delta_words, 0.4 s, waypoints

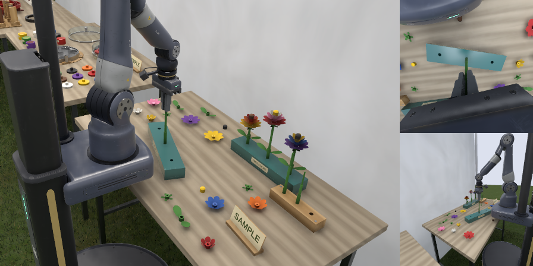R -82 672 1297, 0 100 1, -67 -1 74, 7. Base. Camera 876, 3 51 86, 100 -6 0

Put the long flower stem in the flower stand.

R down 25 away 1 tipaway 0 close 2 B500500500
